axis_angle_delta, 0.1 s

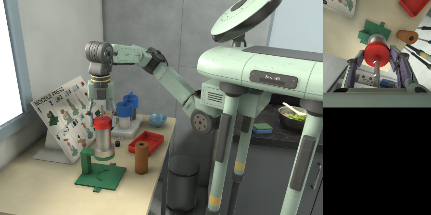R 493 323 243, 0 0 -100, -69 -72 0, 64. Base. Camera -143 907 644, 51 -77 -37, -82 -56 4

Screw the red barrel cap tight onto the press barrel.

position: 0.0 0.0 0.0; rotation: -0.02 0.03 -1.00 0.3; gripper: 5.5
